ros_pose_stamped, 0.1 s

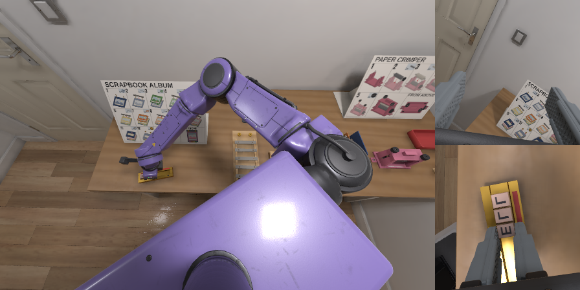R 423 109 834, 12 30 -95, 93 -37 0, 19. L 329 435 1261, 96 -27 -7, -23 -92 32, 94. Base. Head -33 64. Camera 100 -34 1529, 36 -24 -90, -54 -84 0
right_pose: {position: {x: 0.4228, y: 0.1093, z: 0.8345}, orientation: {x: -0.815, y: -0.556, z: -0.135, w: 0.091}}
right_gripper: {position: 0.0192}
left_pose: {position: {x: 0.3295, y: 0.4348, z: 1.2610}, orientation: {x: 0.731, y: 0.018, z: 0.652, w: 0.200}}
left_gripper: {position: 0.0940}
base: {forward: 0.0000, left: 0.0000, turn_left: 0.000}
head: {pan: -0.576, tilt: 1.122}

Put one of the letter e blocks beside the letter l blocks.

right_pose: {position: {x: 0.4239, y: 0.1109, z: 0.8324}, orientation: {x: -0.815, y: -0.556, z: -0.135, w: 0.091}}
right_gripper: {position: 0.0162}
left_pose: {position: {x: 0.3306, y: 0.4355, z: 1.2605}, orientation: {x: 0.731, y: 0.019, z: 0.652, w: 0.200}}
base: {forward: 0.0004, left: 0.0000, turn_left: 0.000}
head: {pan: -0.573, tilt: 1.121}
